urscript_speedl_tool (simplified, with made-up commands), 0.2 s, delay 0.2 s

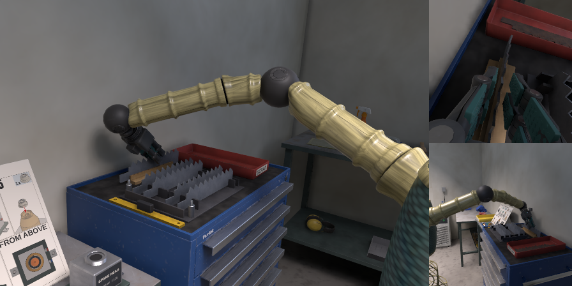R -180 368 1209, 40 64 65, 85 0 -52, 20. Base. Camera 1398, 2 25 97, 100 -7 0

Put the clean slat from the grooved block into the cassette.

speedl(in_tool([-0.002, 0.000, 0.003, 0.00, 0.00, 0.00]), a=5)
rq_move(209)
set_base([0.000, 0.000, 0.00])
